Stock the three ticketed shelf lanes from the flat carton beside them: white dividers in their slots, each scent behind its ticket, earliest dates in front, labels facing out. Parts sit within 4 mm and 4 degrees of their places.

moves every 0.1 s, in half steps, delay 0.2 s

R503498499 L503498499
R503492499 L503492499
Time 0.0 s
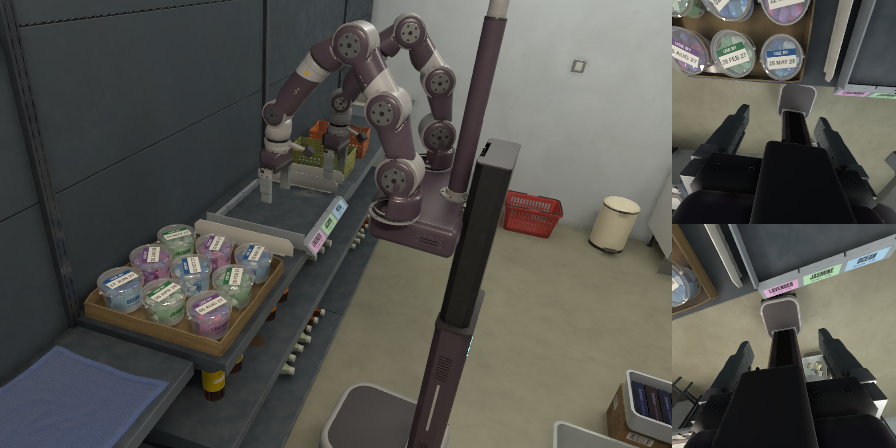C530 R507659616500600500540500592094e550547614 L466654557499600500539500592094e512547539

R503480499e500482500 L503478499e500482500
R503464499e497466501 L503464499e497464501
R502458501e496456500 L502458501e495456502
R502466501e496464500 L504468502e496466503
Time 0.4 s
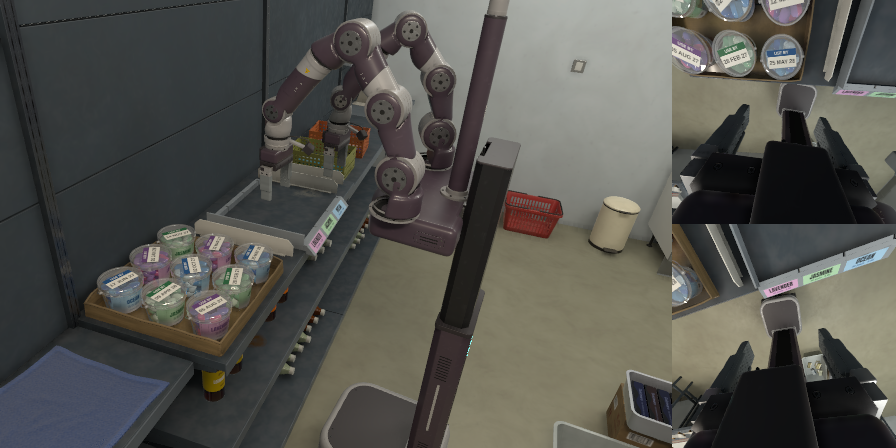C530 R507655615500600500540500592094e551544614 L466650557499600501539500592094e512543539

R503482499e497480501 L502480501e499482502
R503494499 L503494499
hold
hold
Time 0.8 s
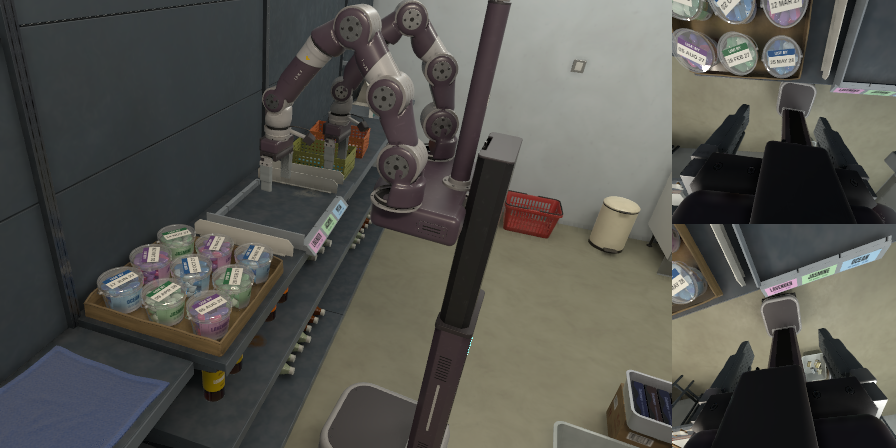C530 R507650615500600500540500592094e550539614 L466646557500600500539500592094e512539539

hold
B500499501
B498496506
B496492513
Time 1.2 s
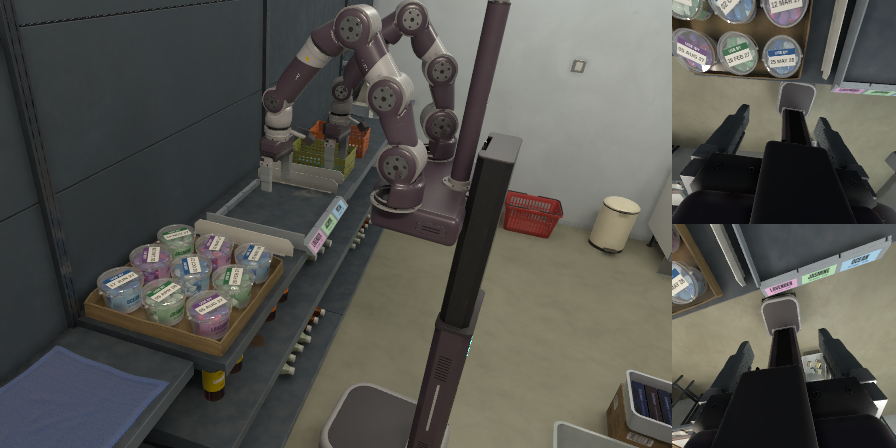C530 R507650615500600500540500592094e550539614 L466646557500600501539500592094e512539539

B493486521
B491481529
B489475537
B487471545
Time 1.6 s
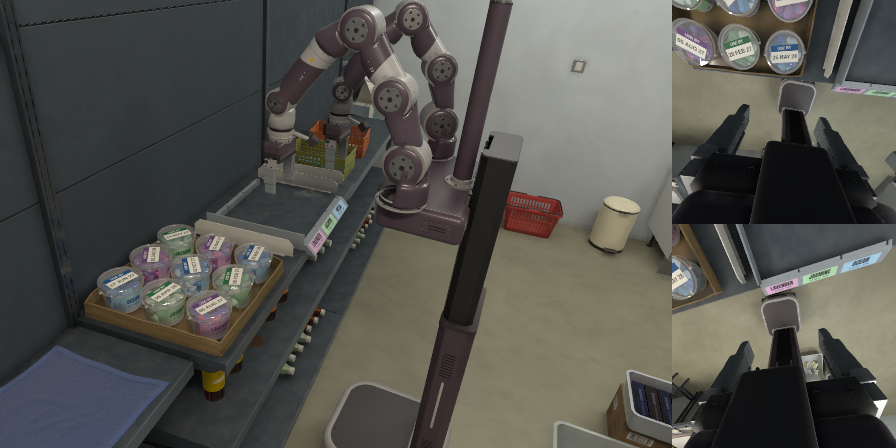C530 R508650615500600500534500594094e552539616 L471646554500600501533500594094e518539539

B485466551
B483462557
B482458563
B480455569
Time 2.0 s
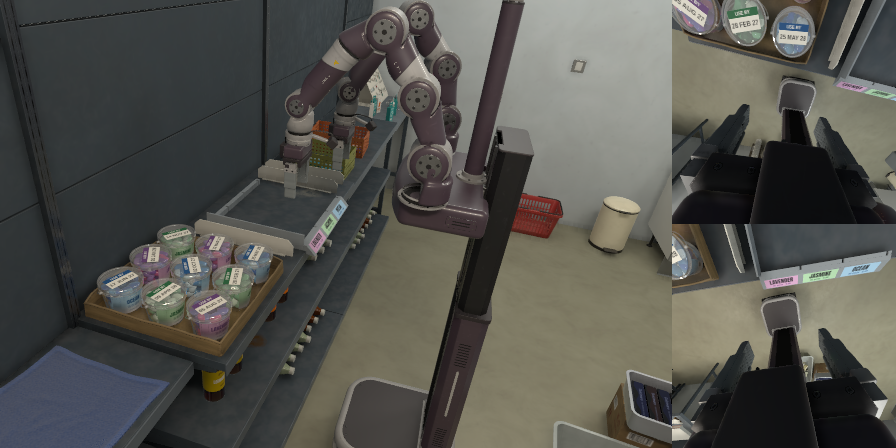C530 R512650615500600500521500598094e555539622 L485646549499600501519500598094e533539542

B479452573
B479449577
B478446581
B477445583
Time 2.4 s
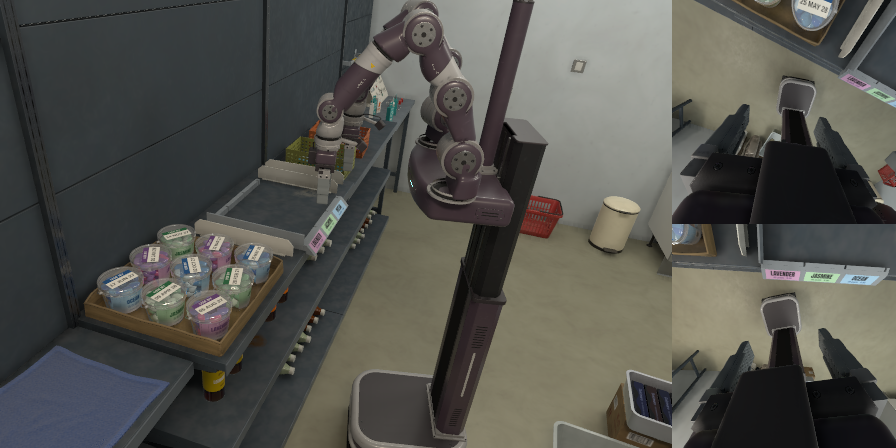C530 R518650615500600500499500600094e559539632 L505646545499600501498499600094e554539548

B476443586
B477443585
B477442587
R500500504 B477443585
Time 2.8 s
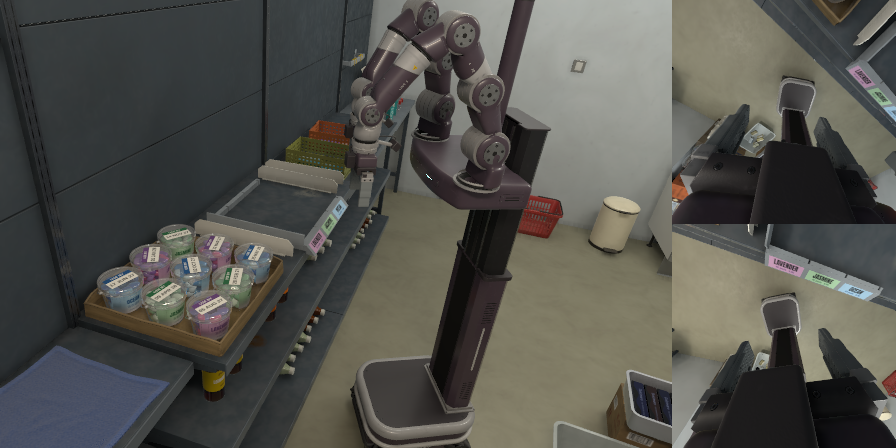C530 R525650618500600500475500597094e560539644 L529646547499600500473500596094e576539562

B477444584
B477445582
B478447580
B479449577
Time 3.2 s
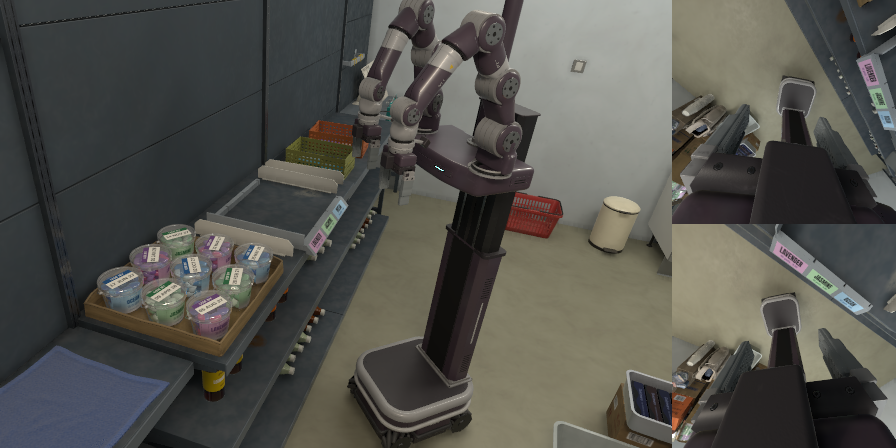C530 R530650623500600500452500588094e558539656 L552646555499600500451500587094e594539580

L499498502 B480453571
B481456566
B482459561
B484463555
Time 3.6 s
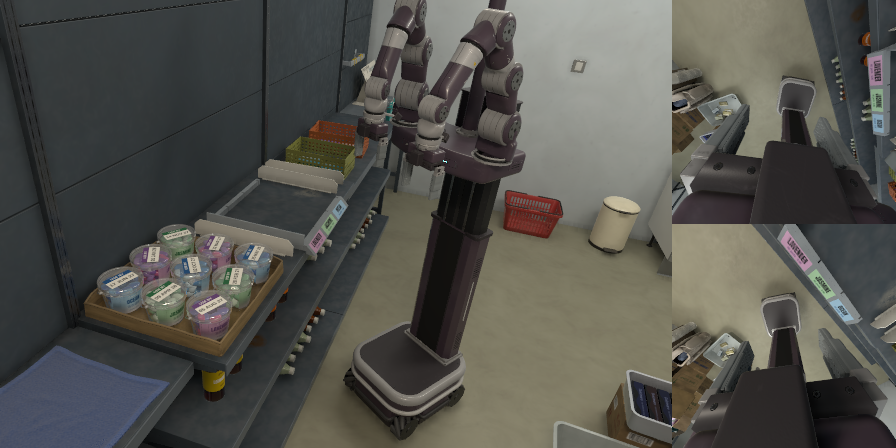C530 R534650627500600500434500575094e554539665 L570646566499600500433500574094e605539599

B486468549
B488473542
B490478534
B491482527
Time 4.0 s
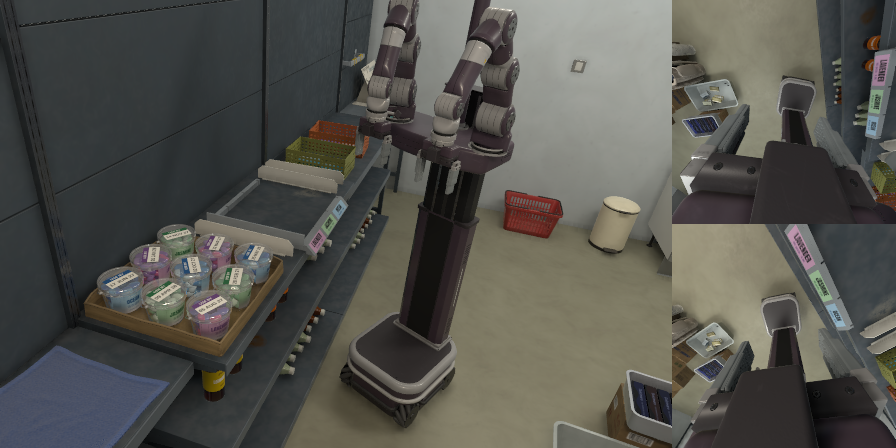C530 R536650631500600500424500565094e550539671 L580646575499600499423500564094e610539613

B494488519
B497493511
hold
hold
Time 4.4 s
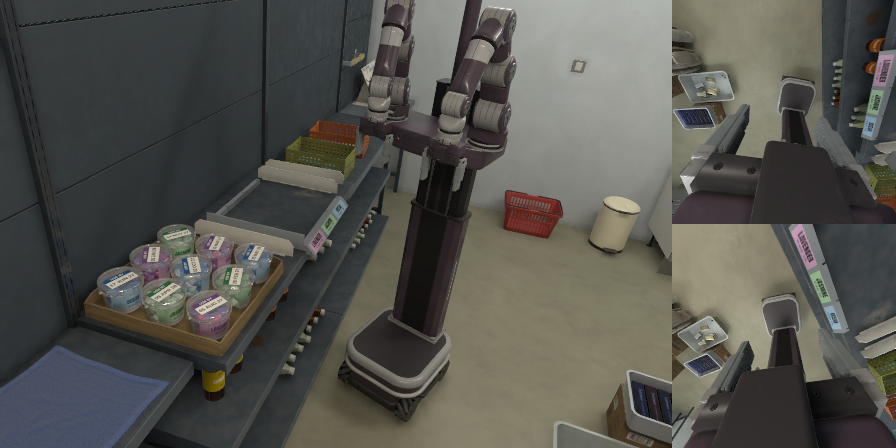C530 R536650632500600500420500560094e548539674 L584646580499600499419500559094e612539619

hold
hold
hold
hold
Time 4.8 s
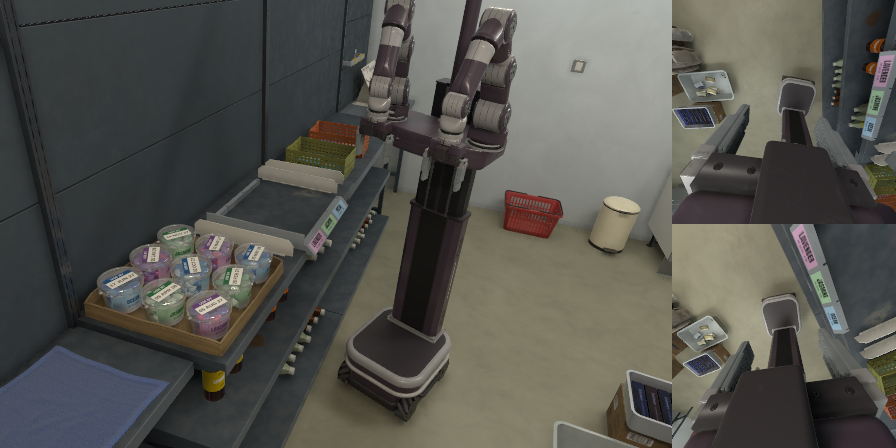C530 R536650631500600500420500560094e548539674 L584646579499600500419500559094e612539619

R489508523500506500500
R473520542500514500460
R457532566500522500460
R447540585500528500460
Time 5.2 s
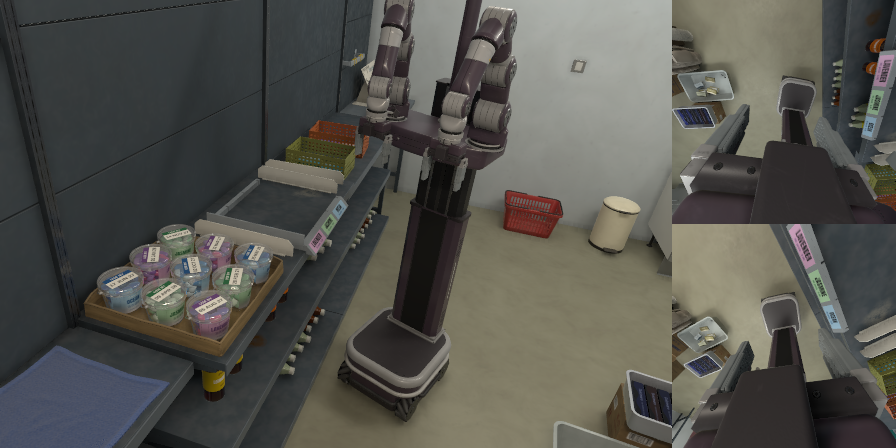C530 R534652636500600500423500563086e547539674 L584646579499600500419500559094e612539619

R440546600499532502484
R434550606499534502500
R434552608501534503500
R431554609501536503500
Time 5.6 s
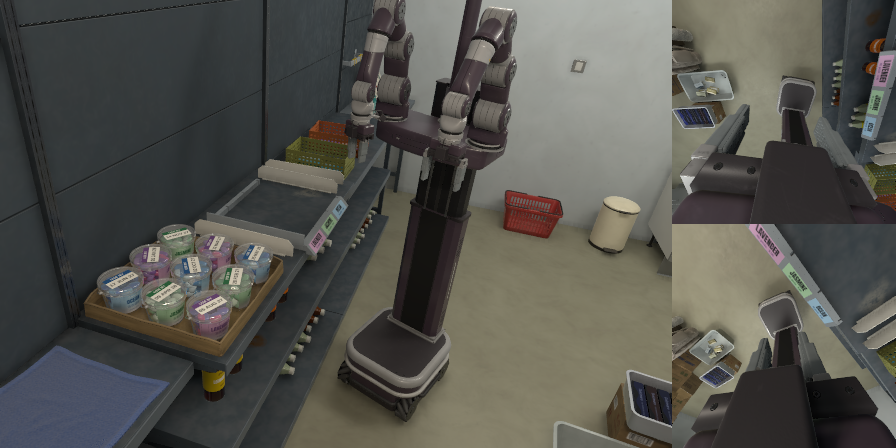C530 R521662655501600499438501579040e537541677 L584646579499600500419500559094e612539619

R433552605502536501500
R432552607502536501500
R433552610501536503500
R433554610501536503500e434552575 Le500498500
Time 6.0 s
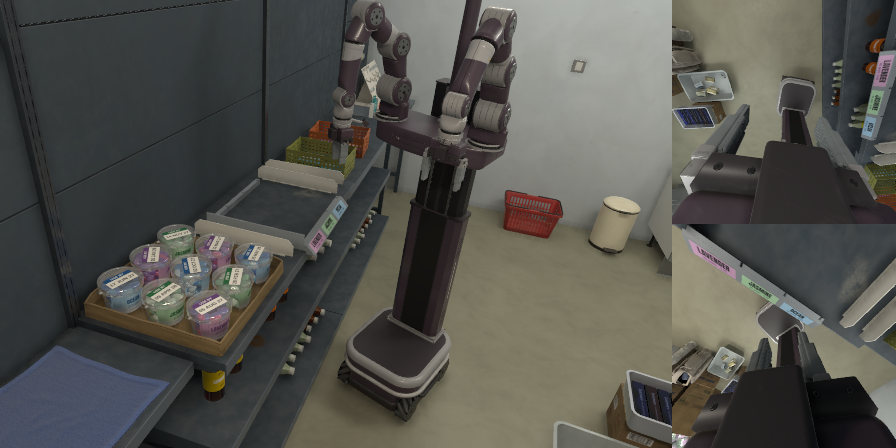C530 R507674676501600499461501592040e519549684 L584646579499600500419500559094e612539619

R435554610501536503500e437556583
R435554610501536503500e439556584 Le500498500
R434554608501534503500
R434554608502534501500
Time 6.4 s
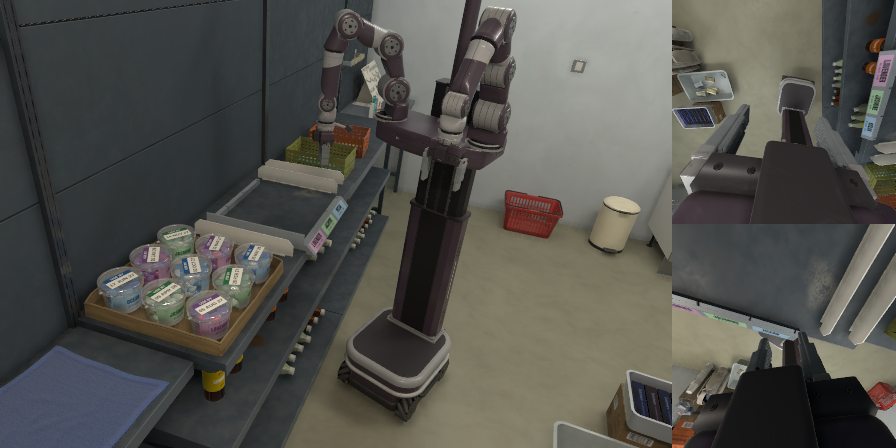C530 R492685698501600499485501599040e505560700 L584646579499600500419500559094e612539619

R434554608502536501500
R434552606502536501500
R439548597503532504500
R449542586503528504500
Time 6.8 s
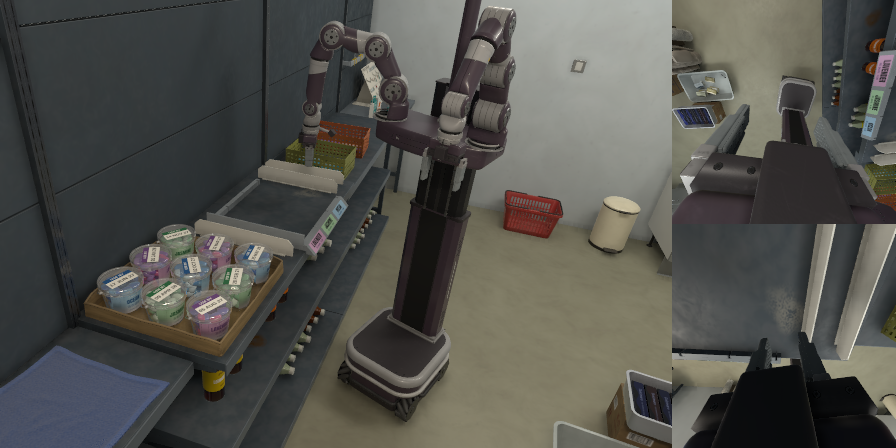C530 R478697720501600499511501599040e495573717 L584646579499600500419500559094e612539619

R463528562502520501500
R477516538502512501500
R488506519
R496502509501502503500
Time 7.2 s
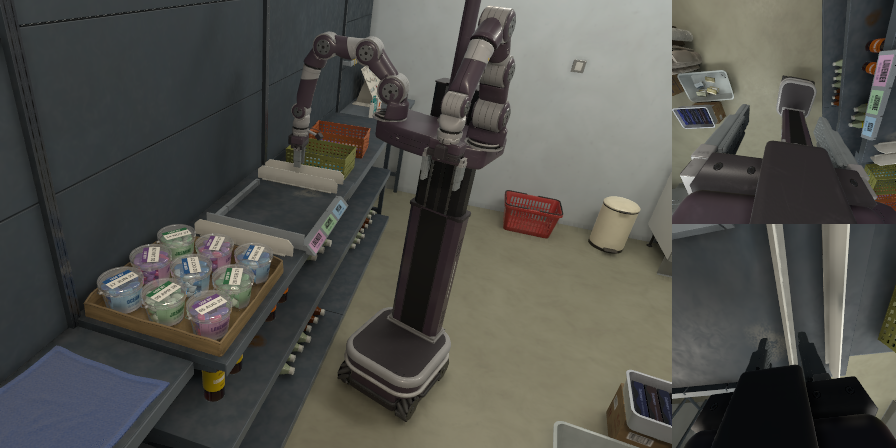C530 R469704734501600499526501597040e492581726 L584646579499600500419500559094e612539619

hold
hold
hold
R502498501
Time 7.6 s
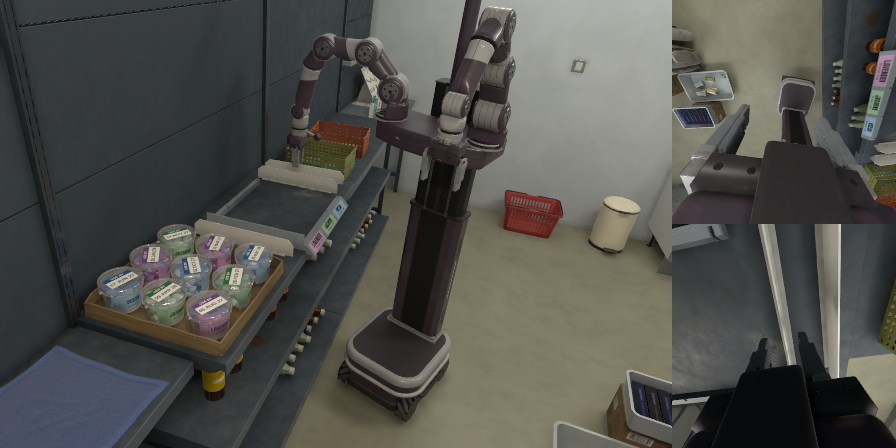C530 R469704735500600499527500596040e492582727 L584646579500600500419500559094e612539619

hold
R504496500
hold
hold
hold
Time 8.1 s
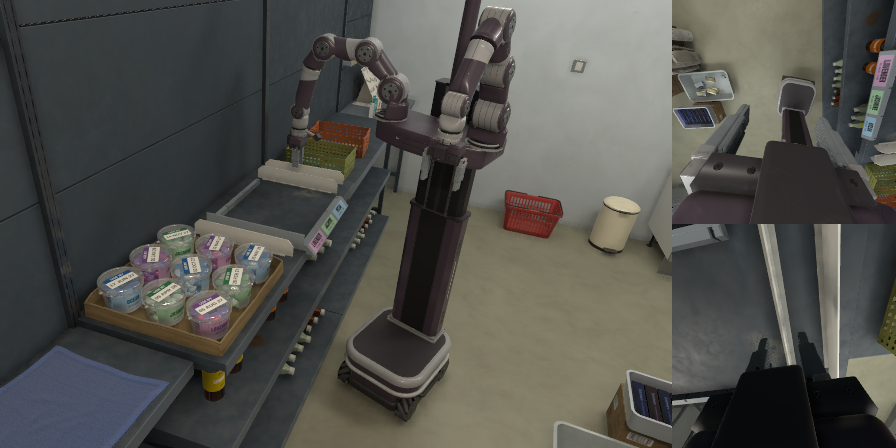C530 R469704735500600500527500596040e492582727 L584646579500600500419500559094e612539619

R504514500500502500500
R505534498500504500495
R508550497
R505552498502502501497
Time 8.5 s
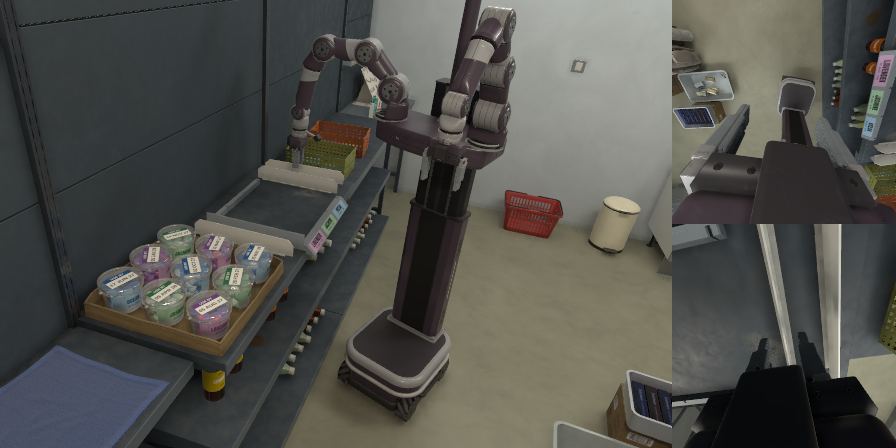C530 R469708735500600500528500596035e491585727 L584646579499600500419500559094e612539619

R504544500
R504530500500500500468
R504514500
hold
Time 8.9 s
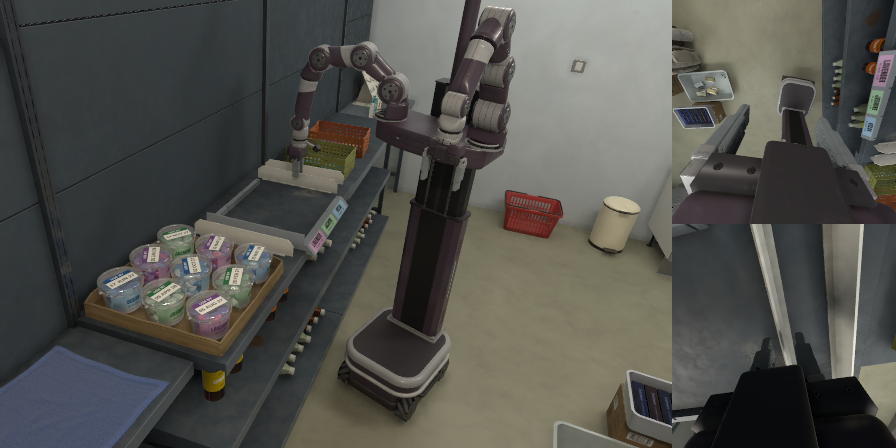C530 R469717735500600500529500596003e488594728 L584646579500600500419500559094e612539619

hold
R503498499
R503480499
R502458492
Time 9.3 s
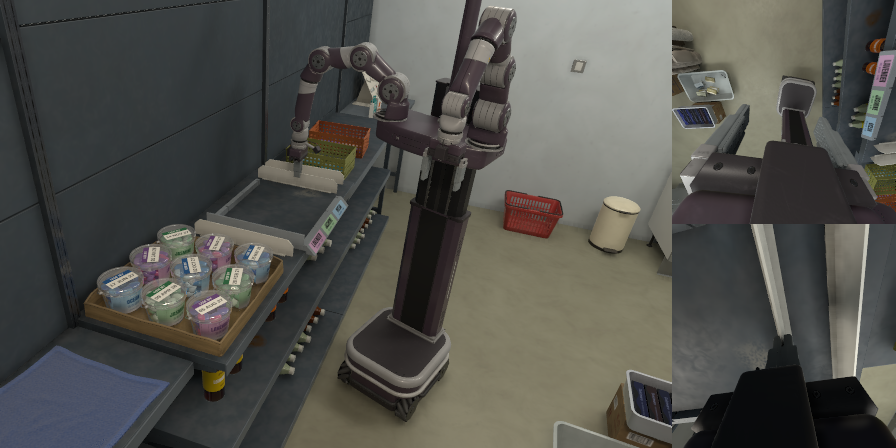C530 R469717735500600500529500596002e488594728 L584646579500600500419500559094e612539619

R495450460
R490460421501500503500
R484478392
R480492378
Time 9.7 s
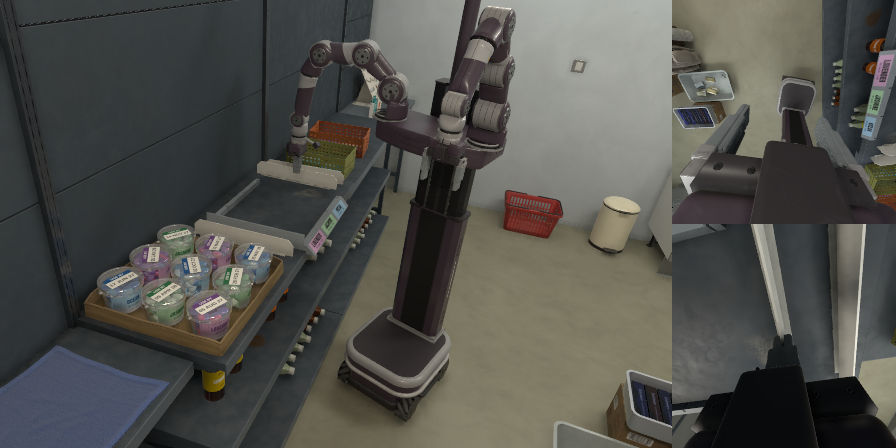C530 R468710727499600501529500596002e489586721 L584646579500600499419500559094e612539619

R477500370499500502500
R476502372
R481502384
R485500399498500504500
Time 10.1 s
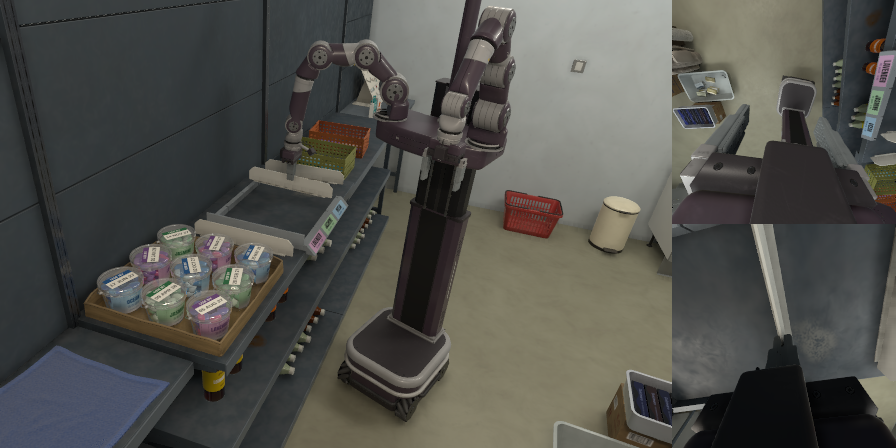C530 R463709701498600502529499596002e487586701 L584646579500600500419500559094e612539619

R491498429
R495496455
R497498479
R500498491
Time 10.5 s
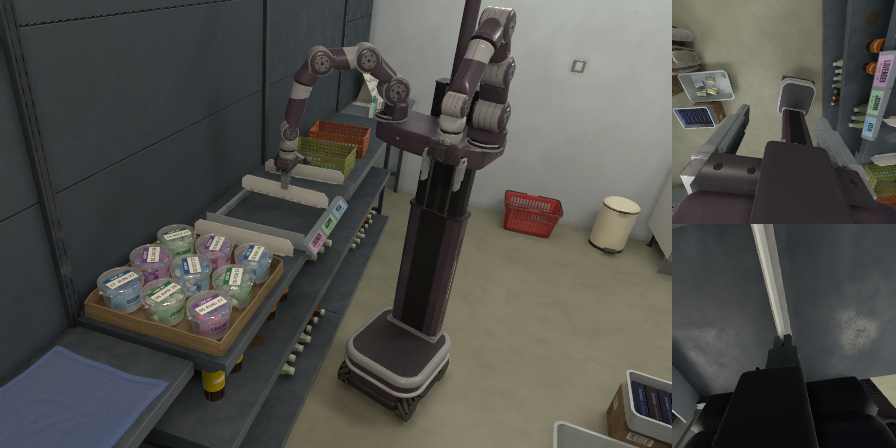C530 R460709684497600501529500596002e488588689 L584646579500600500419500559094e612539619

hold
hold
hold
R504500497
R504504495500498500500
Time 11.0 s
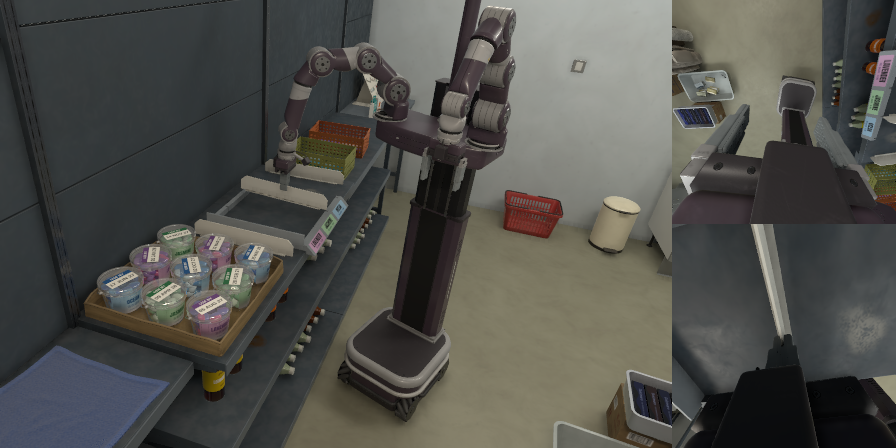C530 R460709683497600501529500596002e488588688 L584646579500600500419500559094e612539619

R505512498
R504518500
R507512499
R510504498
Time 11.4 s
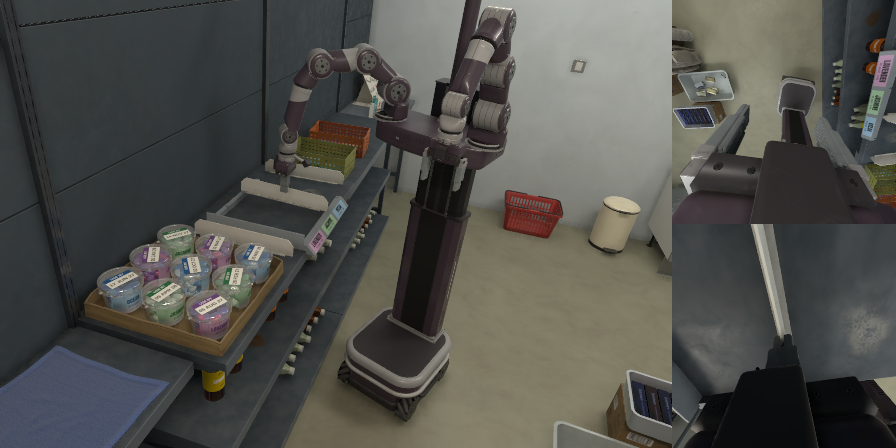C530 R460712682497600501528500596002e487591688 L584646579500600500419500559094e612539619

R509506500499500497500
R504514502498500495500
R502522501
R500524500
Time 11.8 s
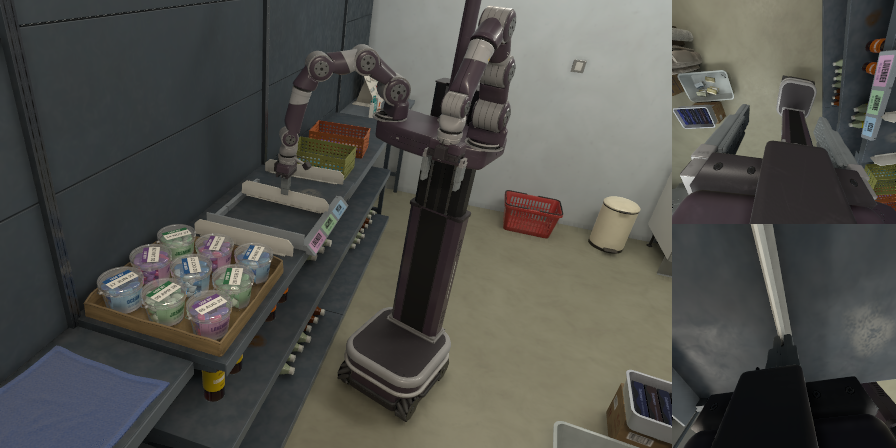C530 R461715682499600500528500596003e487593688 L584646579499600500419500559094e612539619

R500514500500500500500
R502504501
hold
hold
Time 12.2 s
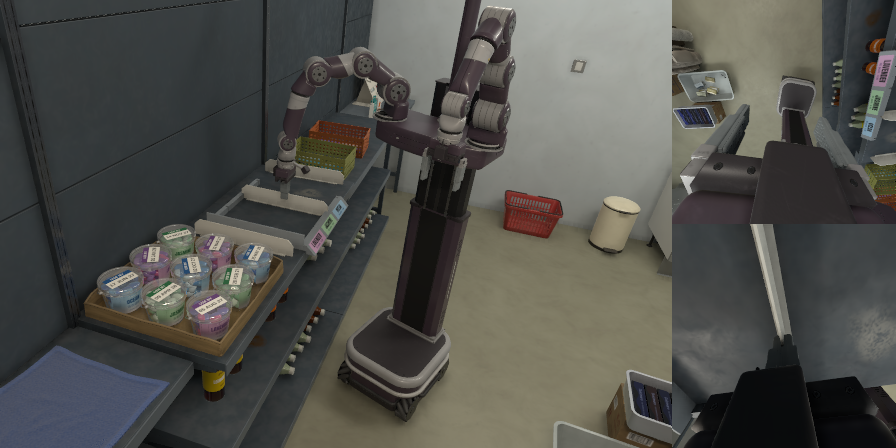C530 R461718682500600500528500596002e486596688 L584646579500600500419500559094e612539619

hold
R502498501500500500528
hold
R502496501
hold
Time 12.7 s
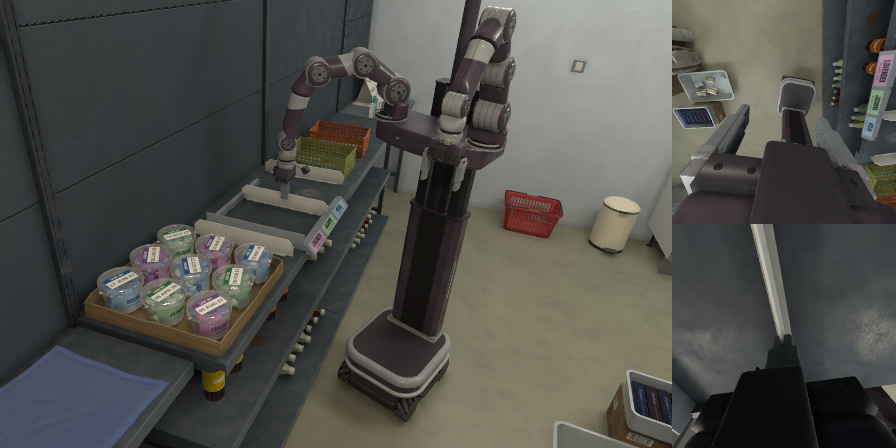C530 R461718682500600500528500596026e486596688 L584646579500600500419500559094e612539619

hold
hold
R503492499
R503472499
R503450504500500500510
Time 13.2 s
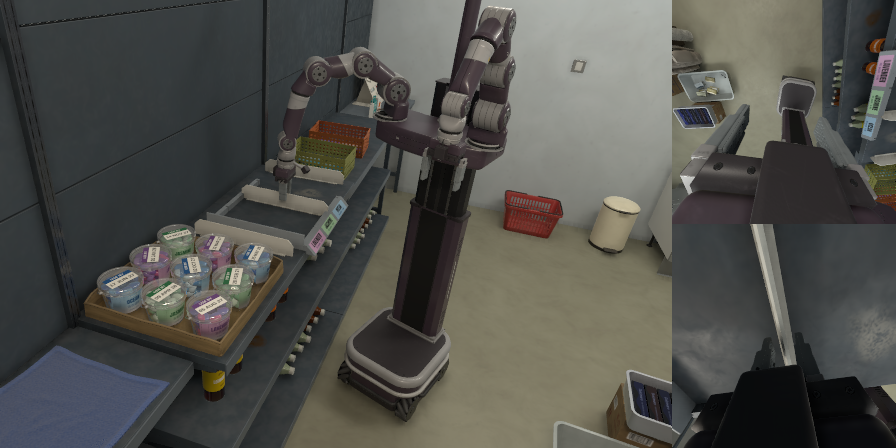C530 R461718682500600500528500596030e486596688 L584646579500600500419500559094e612539619

R505428521
R512420544500498500500
R519444583
R525480613500498500500
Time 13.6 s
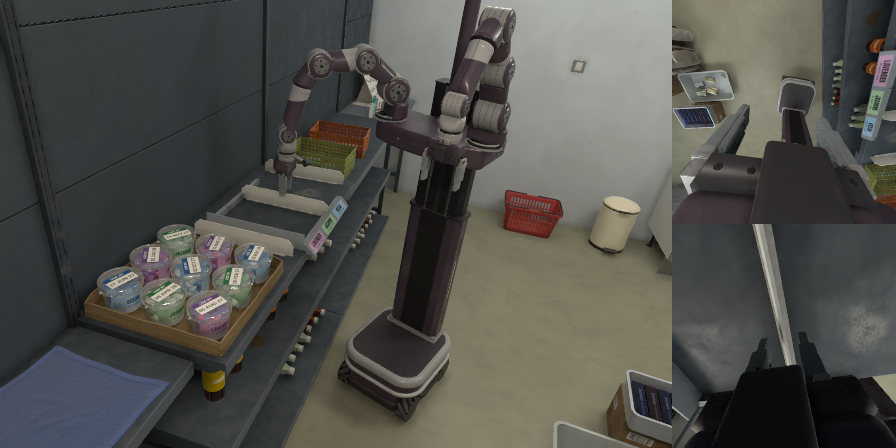C530 R461707685500600500528500596040e489583691 L584646579500600500419500559094e612539619

R528500630501496498500
R529504632
R529504632
R529502632502498501500
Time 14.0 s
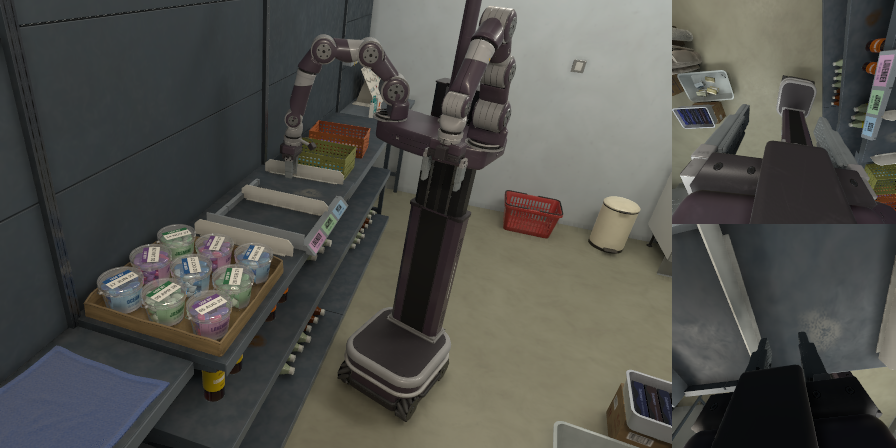C530 R466702708500600499526501597040e490580710 L584646579499600500419500559094e612539619

R529502630502496501500
R530504629
R527504618503498499500
R524502605503498499500
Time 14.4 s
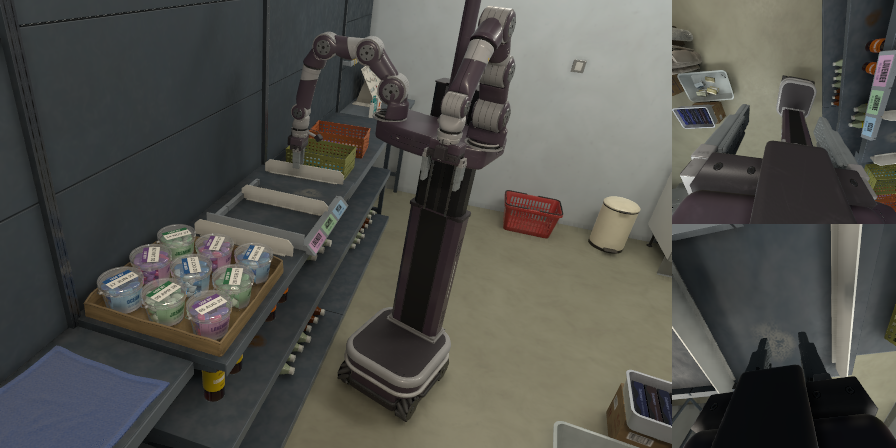C530 R471703735500600499524501597040e494581730 L584646579499600500419500559094e612539619

R519502574
R511500546502498501500
R506500523
R504500511
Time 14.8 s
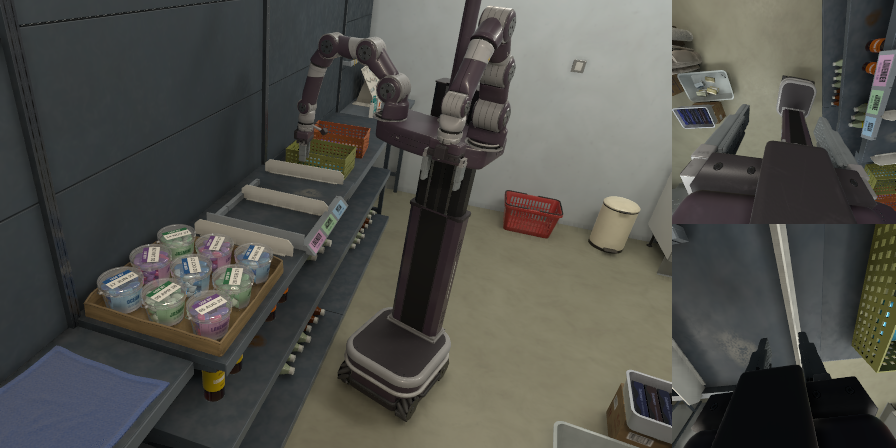C530 R475704754500600499523501597040e498582741 L584646580499600500419500559094e612539619

hold
R504498502
hold
hold
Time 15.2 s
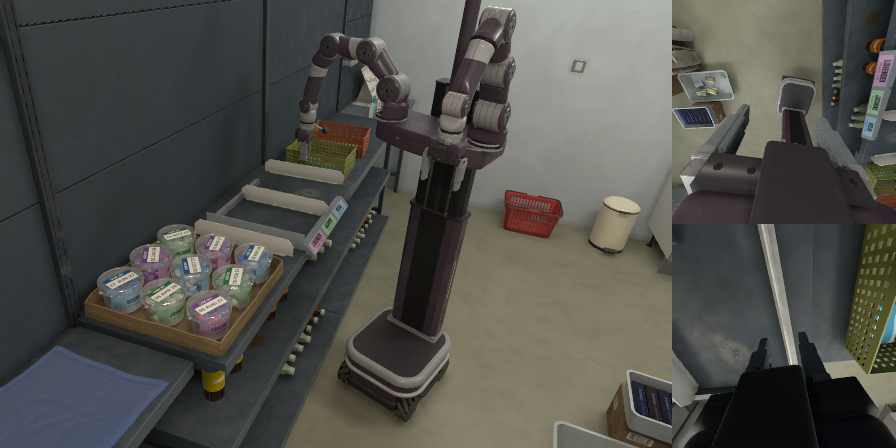C530 R475704756500600500523500597040e498583741 L584646579499600500419500559094e612539619

hold
R502516501
R502536501500500500495
R502550501
R502552501500500500497
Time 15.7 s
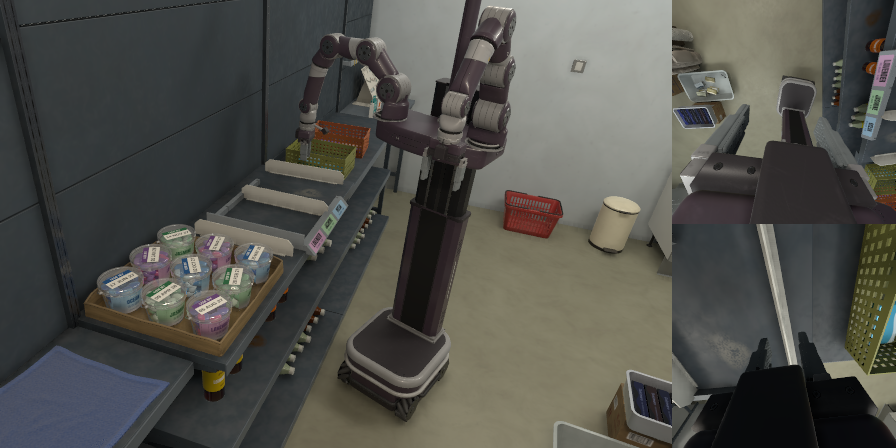C530 R476707756500600500523500597039e497586742 L584646579499600500419500559094e612539619

R502544501
R503530499500500500468
R503514499
hold
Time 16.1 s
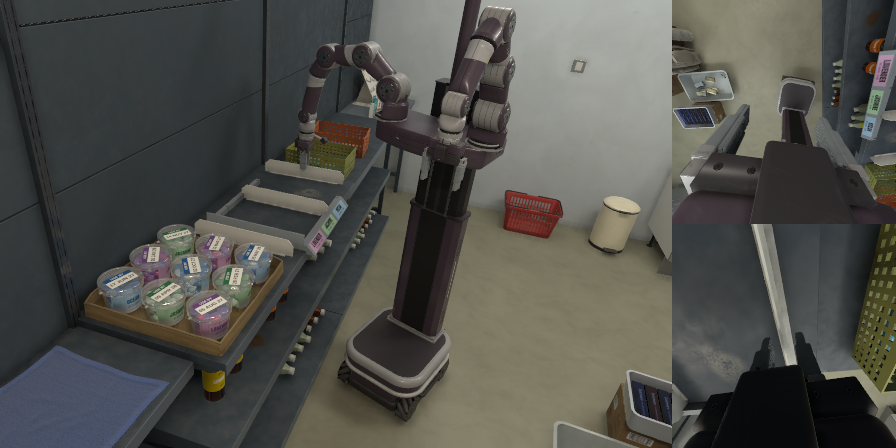C530 R475717757500600500523500597018e495595743 L584646579500600500419500559094e612539619

hold
R503498499
R503478499
R502456492
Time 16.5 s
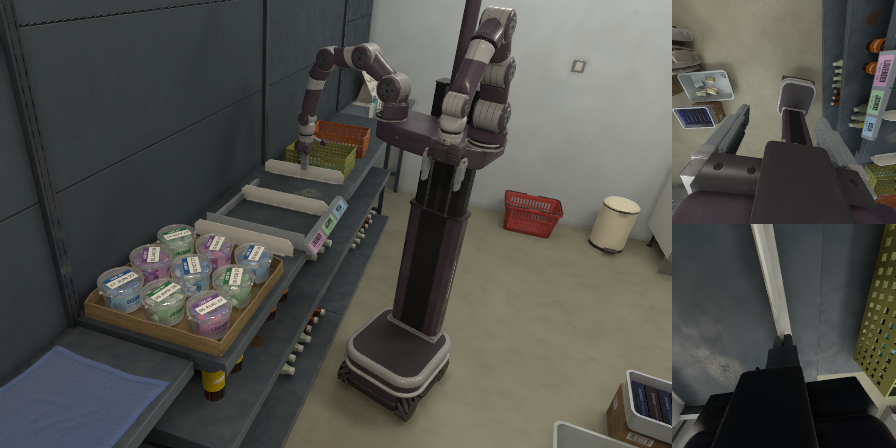C530 R475718757501600500522500597002e495595743 L584646579499600500419500559094e612539619

R495450455501502503500
R491462413501504503500
R488480380501506503500
R482494369499506502500
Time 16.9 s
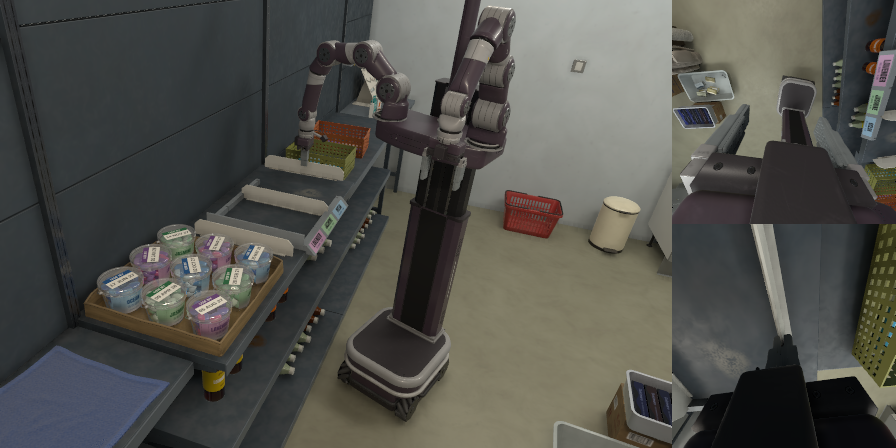C530 R475710751499600500524500597002e495587736 L584646580500600499419500559094e612539619

R483502376499504502500
R486502393499504502500
R494500421499504502500
R497498452
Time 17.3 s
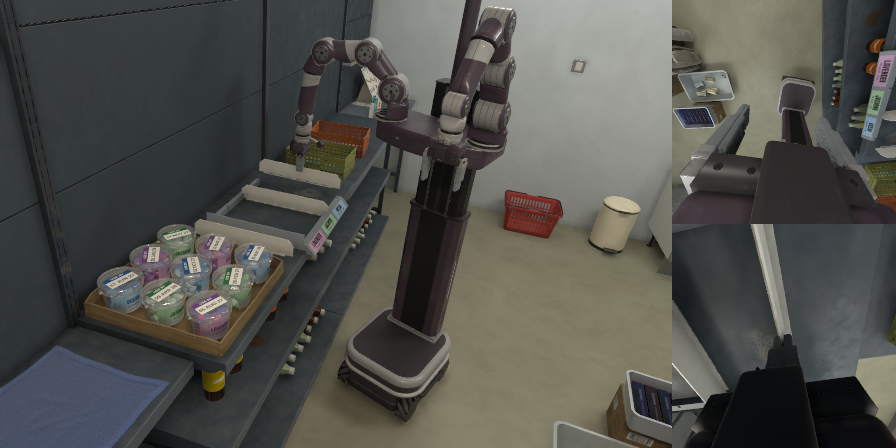C530 R471710725498600502527499596002e490585718 L584646579500600500419500559094e612539619

R499498475
R501498489
R502498496
hold
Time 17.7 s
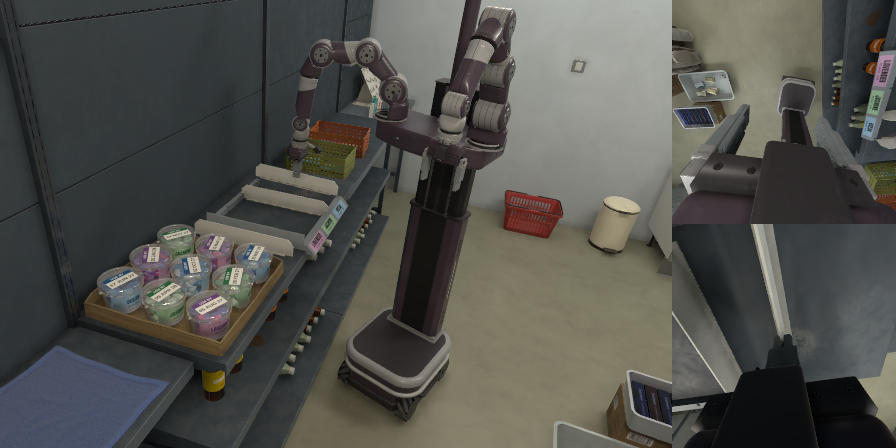C530 R470710716497600501529500596002e489585712 L584646579500600500419500559094e612539619

hold
hold
R505498498
R506502496
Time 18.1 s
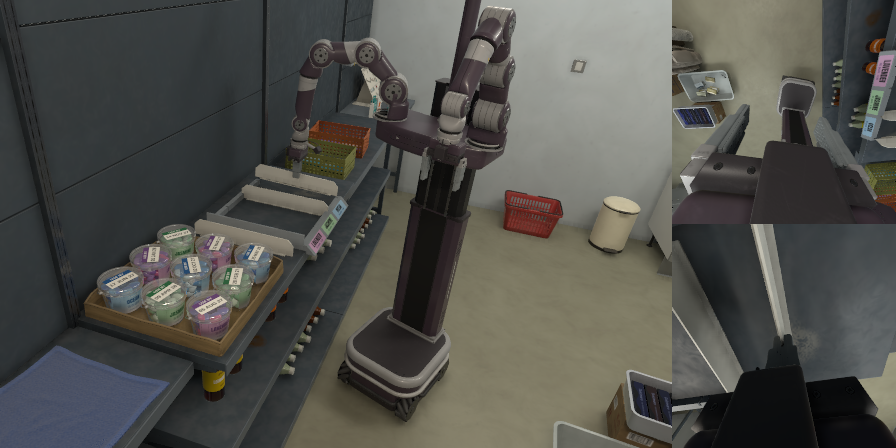C530 R469710715497600501529500596002e489585712 L584646579500600500419500559094e612539619

R505510498
R504516500
R507514499
R510506498
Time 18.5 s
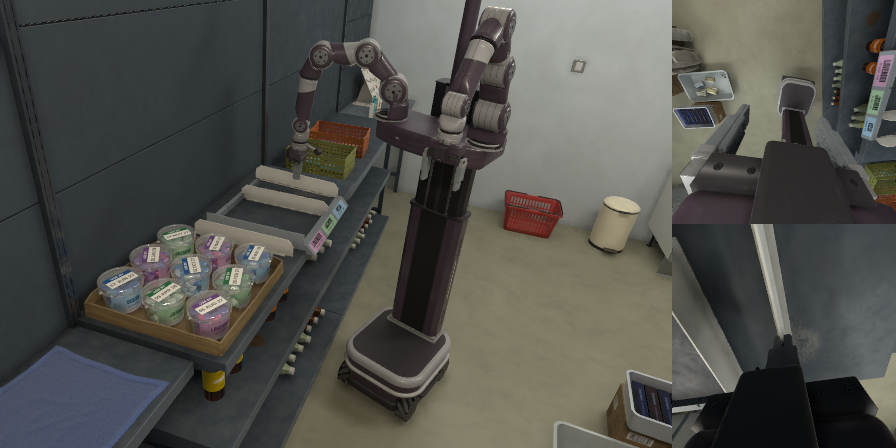C530 R470712715498600501529500596002e488588712 L584646579500600500419500559094e612539619

R510506498499500497500
R504512500498500495500
R504522502
R504524502
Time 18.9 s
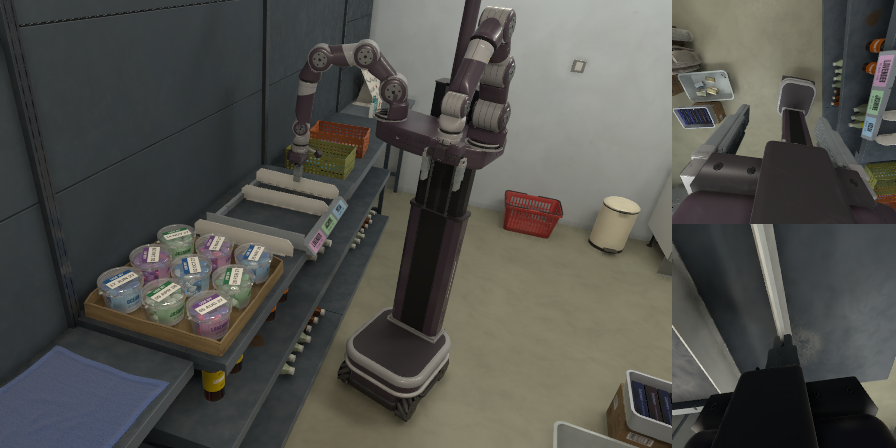C530 R470715715499600501529500596002e487590712 L584646579500600500419500559094e612539619

R504514500
hold
R504502500
hold
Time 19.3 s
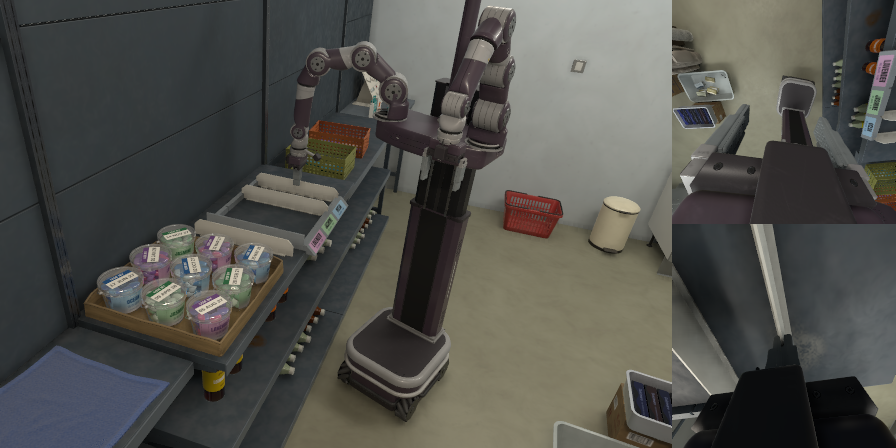C530 R470718715500600500529500596003e486593712 L584646579499600500419500559094e612539619

R504502500500500500528
hold
hold
hold
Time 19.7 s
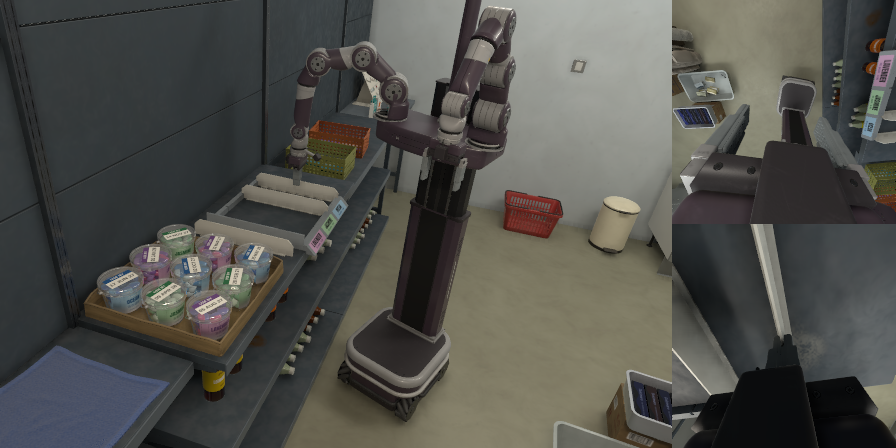C530 R471718715500600500529500596030e486593712 L584646579500600500419500559094e612539619

R502496501
hold
R502492501
R503478499
R503462499
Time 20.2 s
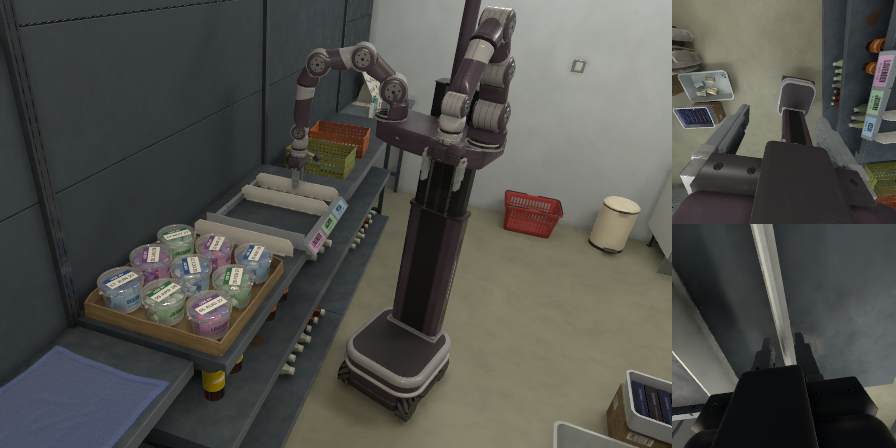C530 R470718715500600500529500596030e486593712 L584646579500600500419500559094e612539619

R504442500
R504428502
R504426502
R502434501
